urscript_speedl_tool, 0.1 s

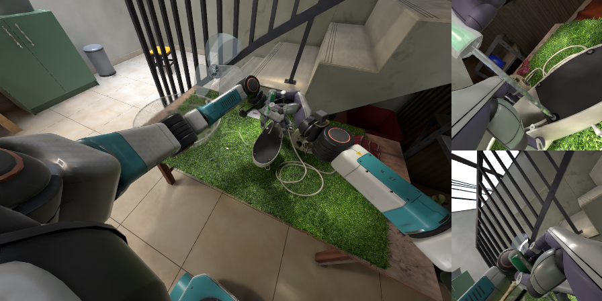R 147 271 439, -86 14 49, 44 -28 85, 15, tips 16 30 122, 21 61 123, 4 60 122, -13 59 119, -27 59 108. L 211 451 486, 24 97 8, -89 18 42, 71, tips 15 -6 122, 21 -96 121, 4 -88 123, -12 -86 119, -28 -88 105. Camera 544, 0 77 64, 100 0 0

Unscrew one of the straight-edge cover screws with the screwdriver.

speedl(in_tool([-0.004, 0.010, -0.003, 0.80, 0.16, -0.16]), a=5) # right
rq_move(253) # right
set_thumb([0.000, 0.000, 0.000]) # right
set_index([0.000, 0.000, 0.000]) # right
set_middle([0.000, 0.000, 0.000]) # right
set_ring([0.000, 0.000, 0.000]) # right
set_little([0.000, 0.000, 0.000]) # right
speedl(in_tool([-0.005, -0.005, 0.005, 0.00, 0.00, 0.00]), a=5) # left
rq_move(101) # left
set_thumb([0.000, 0.000, 0.000]) # left
set_index([0.011, 0.003, 0.000]) # left
set_middle([-0.012, 0.007, -0.005]) # left
set_ring([0.000, 0.000, 0.000]) # left
set_little([0.000, 0.000, 0.000]) # left
